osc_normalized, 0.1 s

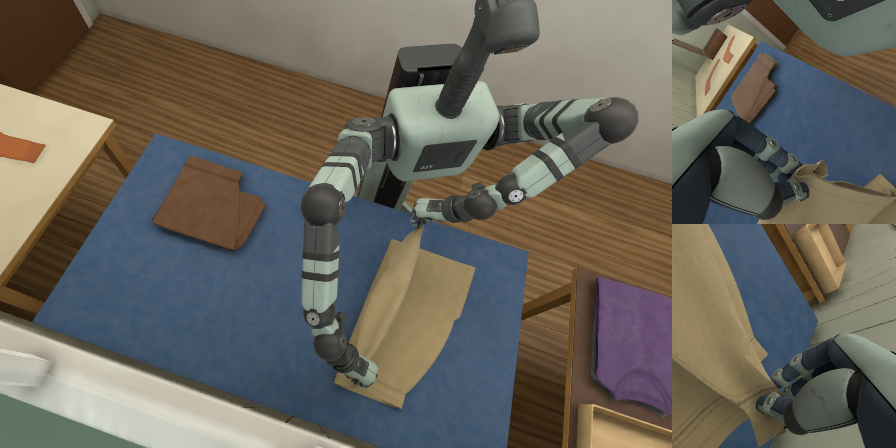R 613 -309 134, 12 -7 -99, 53 85 0, 0, tips 16 32 104, 18 46 105, 3 39 106, -10 38 103. L 262 -79 235, 0 -1 -100, 53 85 -1, 0, tips 9 -27 104, 18 -38 104, 3 -40 106, -11 -39 103. Base. Camera 661 -458 1175, -40 14 -91, 18 98 7

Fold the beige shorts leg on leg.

[-0.010, -0.020, 0.004, 0.014, -0.002, 0.023, 1.00, 0.000, 0.000, 0.000, 0.000, 0.000, 0.000, 0.000, 0.000, 0.000, 0.000, 0.000, 0.000, -0.022, -0.035, 0.008, -0.004, 0.001, 0.022, 1.00, 0.000, 0.000, 0.000, 0.000, 0.000, 0.000, 0.000, 0.000, 0.000, 0.000, 0.000, 0.000, 0.000, 0.000, 0.000]
